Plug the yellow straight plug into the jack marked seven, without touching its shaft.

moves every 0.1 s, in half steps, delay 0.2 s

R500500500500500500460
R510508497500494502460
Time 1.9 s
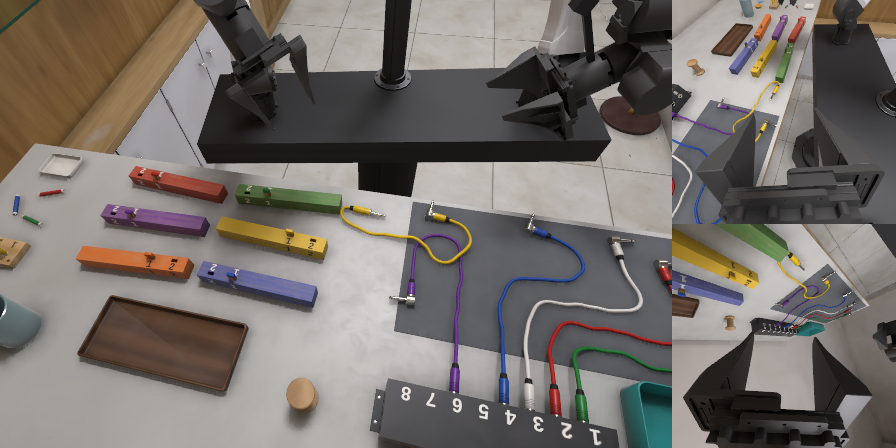C557 R479606369549571450584477550075 L560605373413550493487491599075

R523522491499486506468
R540544480498476512500
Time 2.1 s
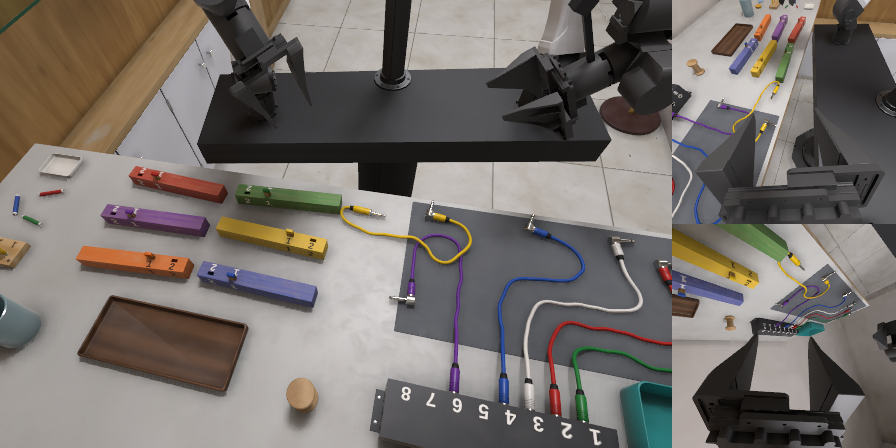C557 R479606369549571450584477550054 L560605373413550493487491599075

R555566474498466516500
R561582473499462520500
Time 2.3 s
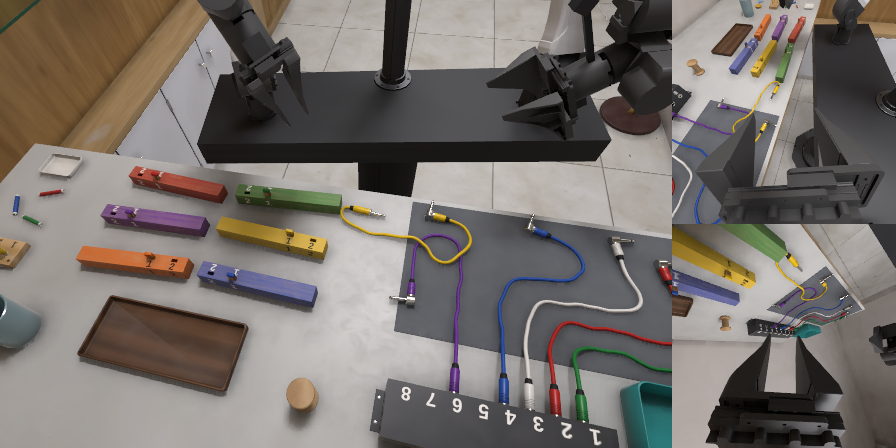C557 R482607368551572452581479555032 L560605373413550493487491599075

R557586475497460521500
R550590481497460521500
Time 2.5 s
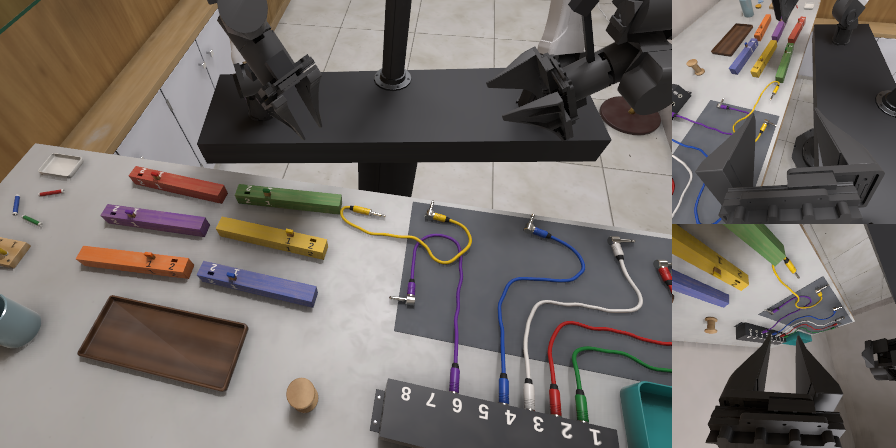C557 R489616364553575460573484567032 L560605373413550493487491599075

R542594484497460521500
R533600489497460523500
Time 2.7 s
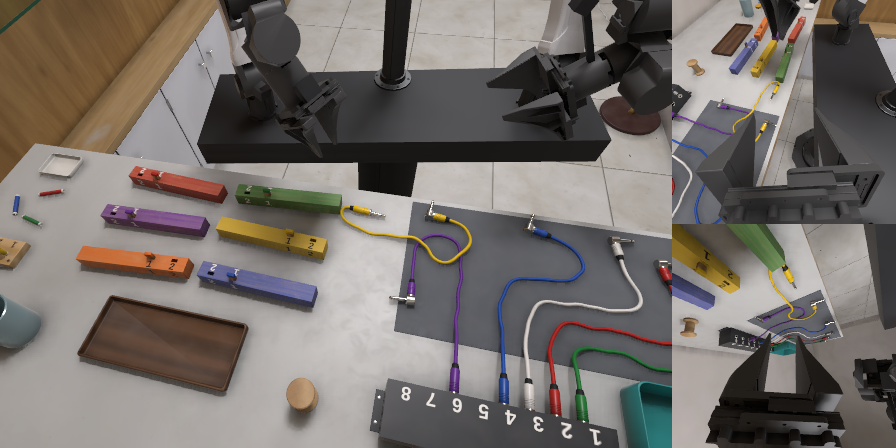C557 R493622363553577465566488574032 L560605373413550493487491599075

R523600495497462521500
R512590496497466519500
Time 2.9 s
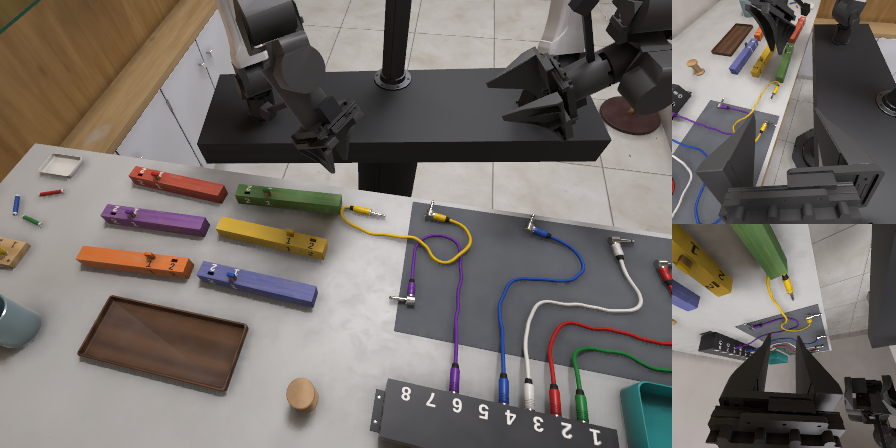C557 R498630361552580471556493582032 L560605373413550493487491599075

R504572497498474514500
R502546498499484510500
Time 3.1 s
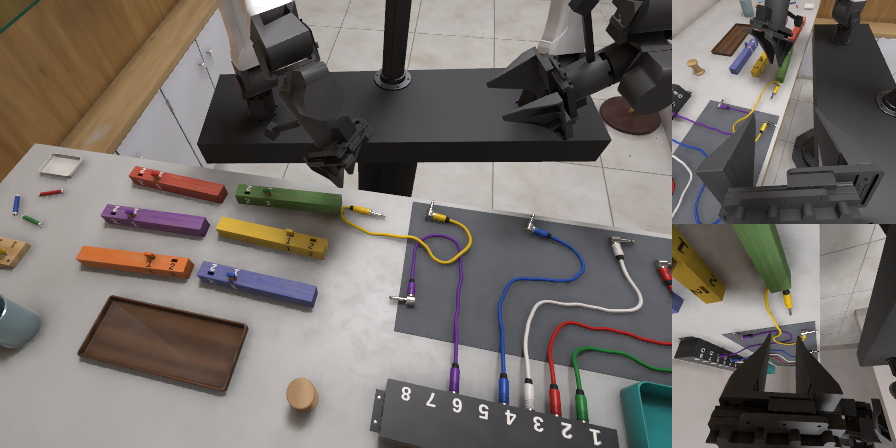C557 R500639361550583477546497589032 L560605373413550493487491599075

R500526500499492506500
R498514502
